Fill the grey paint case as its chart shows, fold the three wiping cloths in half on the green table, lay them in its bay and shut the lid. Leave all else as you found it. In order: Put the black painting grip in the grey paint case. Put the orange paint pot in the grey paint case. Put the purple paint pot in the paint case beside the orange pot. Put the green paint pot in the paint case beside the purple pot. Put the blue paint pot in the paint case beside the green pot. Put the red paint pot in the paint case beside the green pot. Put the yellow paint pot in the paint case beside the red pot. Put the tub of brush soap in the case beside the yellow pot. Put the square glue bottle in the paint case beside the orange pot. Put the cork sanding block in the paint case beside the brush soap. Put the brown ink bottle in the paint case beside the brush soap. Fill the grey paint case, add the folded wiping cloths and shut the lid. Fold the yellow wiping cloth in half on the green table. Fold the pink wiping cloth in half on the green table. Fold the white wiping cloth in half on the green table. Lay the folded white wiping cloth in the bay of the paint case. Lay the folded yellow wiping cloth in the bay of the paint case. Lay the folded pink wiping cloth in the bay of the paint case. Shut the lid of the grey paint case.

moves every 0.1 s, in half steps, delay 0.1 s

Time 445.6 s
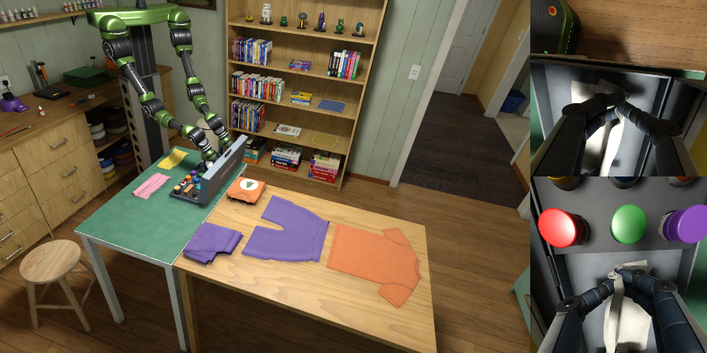C536 R435773621497600501405497530000t500495641i512506644m488506644e349704675 L454773659498600501594503467000t500507641i512496644m488495644e399701740

hold
R499498502498500499500 L498500504
R499500502 L498502504
R499500502499500497500 L498506504
R499502502499500497500 L498506504502500501500
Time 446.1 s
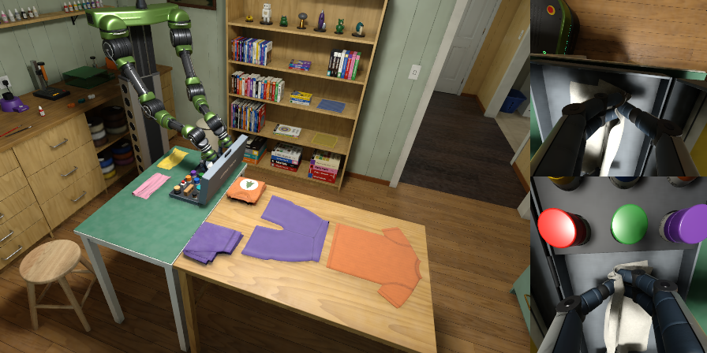C536 R435774621498600501405498530000t500495641i512506644m488506644e349704675 L454773659498600501594502467000t500507641i512496644m488495644e398701740

R499502502 L498508504
R499504502499500497500 L498506504501500503500
R496504503499500497500 L496508503
hold
